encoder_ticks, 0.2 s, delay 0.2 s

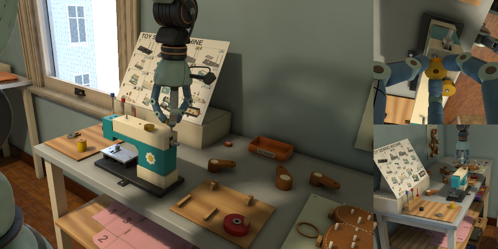R joints 3 11 116 1 45 -168, 402 -17 183, 0 1 -100, -96 28 0, 19, tips 0 -17 145, 15 9 145, -17 9 146. Torso joints 271. Base. Camera -125 -429 435, 76 53 -37, 58 -81 5
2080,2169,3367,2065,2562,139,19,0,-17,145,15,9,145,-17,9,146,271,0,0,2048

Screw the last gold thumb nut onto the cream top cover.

2080,2189,3371,2065,2537,139,4,0,2,136,-7,-2,132,8,-5,130,271,0,0,2048
